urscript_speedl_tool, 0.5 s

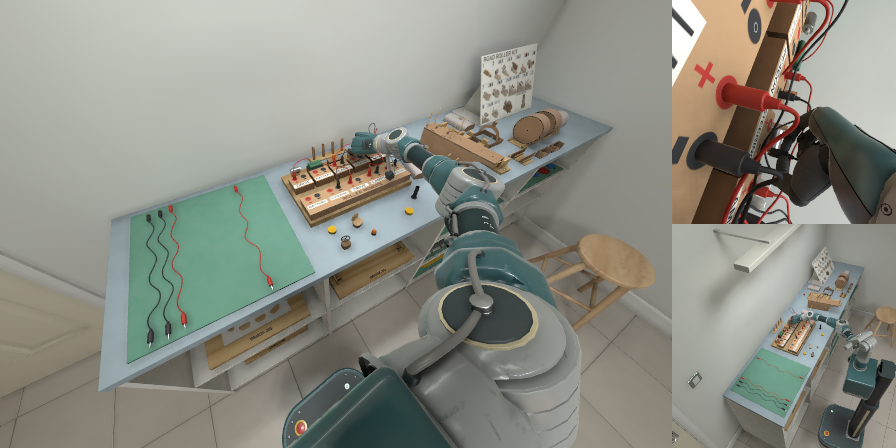R 93 513 781, 0 55 84, -100 0 0, 1, tips 18 35 106, 20 56 108, 6 45 63, -10 42 56, -22 42 51. Base. Head -36 52. Camera 1396, 0 79 62, 100 0 0

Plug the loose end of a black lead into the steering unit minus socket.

speedl(in_tool([0.000, 0.000, 0.000, 0.00, 0.00, 0.00]), a=5)
rq_move(255)
set_thumb([0.000, 0.000, 0.000])
set_index([0.000, 0.000, 0.000])
set_middle([0.000, 0.000, 0.000])
set_ring([0.000, 0.000, 0.000])
set_little([0.000, 0.000, 0.000])
set_base([0.000, 0.000, 0.000])
set_head([0.00, 0.00])
